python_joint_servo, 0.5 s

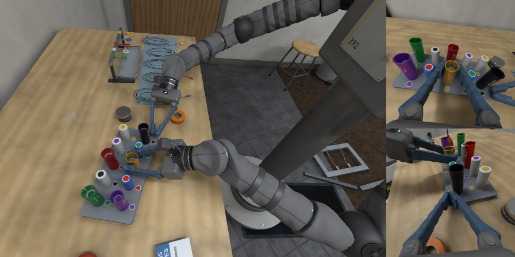R joints 52 20 -66 61 -82 46 -80, 670 37 31, 26 83 -49, 95 -30 0, 0. L joints 32 29 -43 90 18 -47 -127, 730 167 68, 88 -19 -44, -21 -98 0, 28. Camera 629 418 563, -14 -59 -79, -99 8 11
right.servo_j([0.911, 0.350, -1.156, 1.056, -1.430, 0.796, -1.390])
right.gripper.move(0.000)
left.servo_j([0.558, 0.507, -0.759, 1.572, 0.317, -0.817, -2.217])
left.gripper.move(0.028)

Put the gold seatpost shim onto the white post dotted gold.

right.servo_j([0.909, 0.347, -1.157, 1.048, -1.432, 0.795, -1.392])
left.servo_j([0.591, 0.526, -0.743, 1.640, 0.401, -0.910, -2.221])
left.gripper.move(0.019)
